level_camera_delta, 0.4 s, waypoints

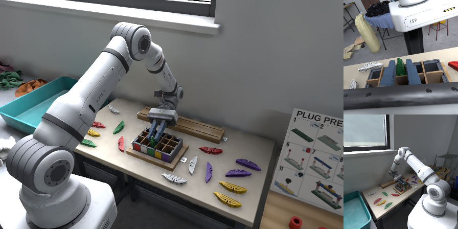R -71 603 723, -34 35 -87, -89 17 41, 21. Base. Camera 688, 0 57 82, 100 0 0

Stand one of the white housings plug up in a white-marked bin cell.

R500473502500500500500 B500500500
